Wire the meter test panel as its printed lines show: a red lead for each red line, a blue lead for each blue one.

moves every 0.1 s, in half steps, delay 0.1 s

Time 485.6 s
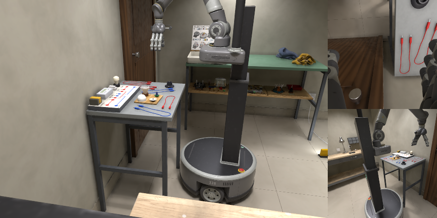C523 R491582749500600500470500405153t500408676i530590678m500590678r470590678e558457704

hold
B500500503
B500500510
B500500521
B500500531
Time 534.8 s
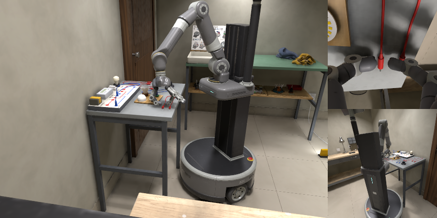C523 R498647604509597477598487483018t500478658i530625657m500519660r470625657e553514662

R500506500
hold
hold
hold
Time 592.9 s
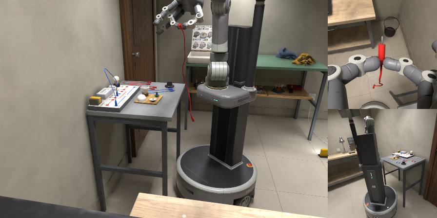C523 R516525505470571436410500543004t500484659i530595676m500511661r470606672e580505633

hold
hold
hold
hold
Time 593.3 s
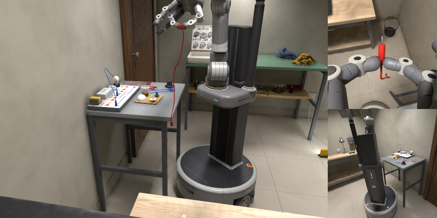C523 R516525505470571436410500543004t500484659i530595676m500511661r470606672e580505633

hold
hold
hold
hold
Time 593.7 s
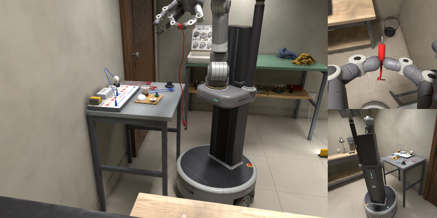C523 R516525505470571436410500543004t500484659i530595676m500511661r470606672e580505633

hold
hold
hold
hold
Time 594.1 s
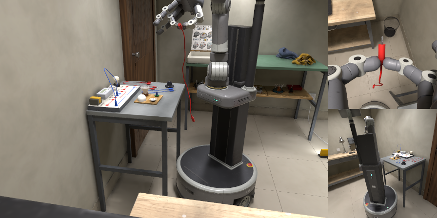C523 R516525505470571436410500543004t500484659i530595676m500511661r470606672e580505633

hold
hold
R496500504
R490500507500502500500
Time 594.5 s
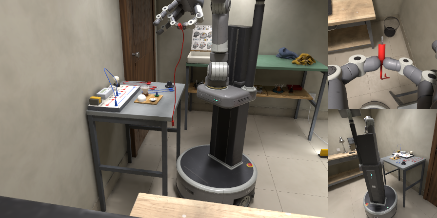C523 R516525505470571436410500543004t500484659i530595676m500511661r470606672e580505633

R478500512500504500500
R467500518500506500500
R454500527500508500500
R443502535501510501500
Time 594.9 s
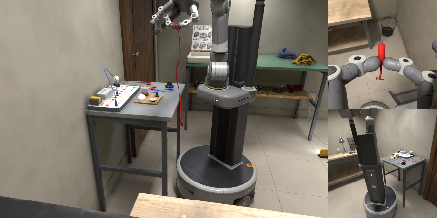C523 R510525508468571437411500546004t500484659i530595676m500511661r470606672e580505633

R429502548501514501500
R418504559501518501500
R410504571500518503500
R403504584500520503500
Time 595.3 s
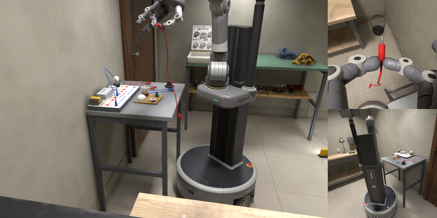C523 R494526520460571442417499556004t500484659i530595676m500511661r470606672e580505634

R400504595500522503500
R398504605498524504500
R404504616497526506500
R409504625497526506500
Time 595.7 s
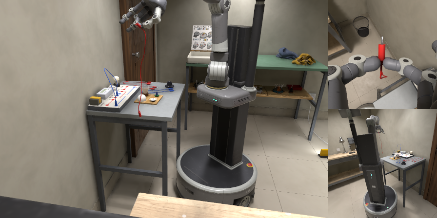C523 R471527543449569449428498569004t500484659i530595676m500511661r470606672e580505638

R417504628497524506500e505502537
R425506627496524507500e506504541
R436506624496522507500
R447504619496520507500
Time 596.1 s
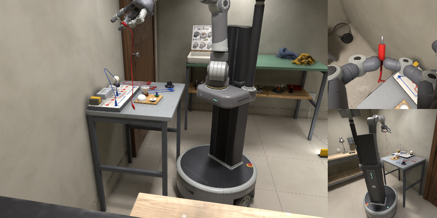C523 R453528572437565457442498581004t500484659i530595676m500511661r470606672e581506646

R458504609494518506500
R468502600494516506500
R475502584497514506500
R481502570498512504500
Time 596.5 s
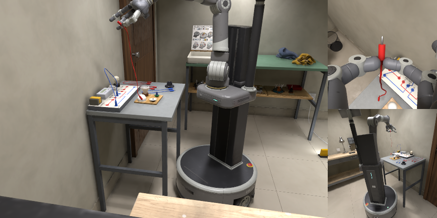C523 R444529596429560463453499588004t500484659i530595676m500511661r470606672e584507653

R487504553497510503500e513500505
R491504539497506503500e513500499
R497506525499504501500e510500496
R497512514e507500496
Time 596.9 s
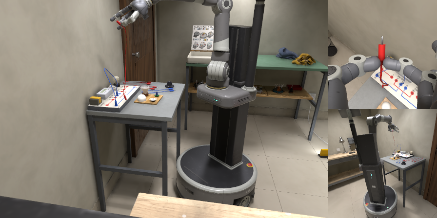C523 R442530607426558466458500591004t500484659i530595676m500511661r470606672e587507655

R498516507e504500499
R500520500
R500524500
R500526500
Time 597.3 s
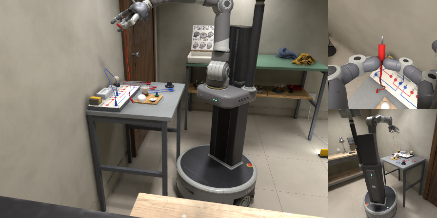C523 R442534608426558466458500591004t500484659i530595676m500511661r470606672e588507655

R504530499500502497500
R510534496500504494500
R517538495502506490500
R524540494503506483500
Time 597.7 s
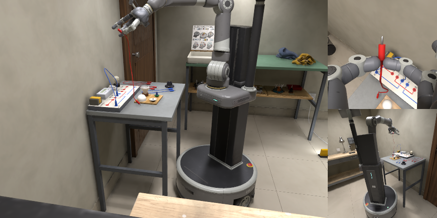C523 R443541608427560468460501592004t500484659i530595676m500511661r470606672e589507655

R534546490503510477500
R538548488503512475500
R541546488505512473500
R540546487505514473500t500510494m500482488
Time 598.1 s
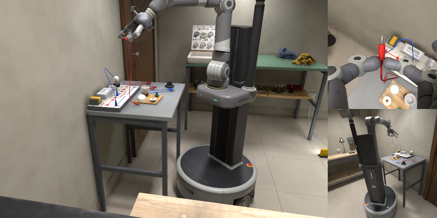C523 R452553605437574476470506595004t500484659i530595676m500511661r470606672e590507651

R540548487508514473500
R540548487508514473500
R540548487506516475500
R540548487506516475500
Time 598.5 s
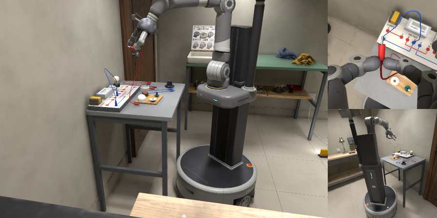C523 R460562603449585485481506598004t500484659i530595676m500511661r470606672e589506648

R541548485509516475500
R540546487509516475500
R534540490508514479500
R527532491507510485500
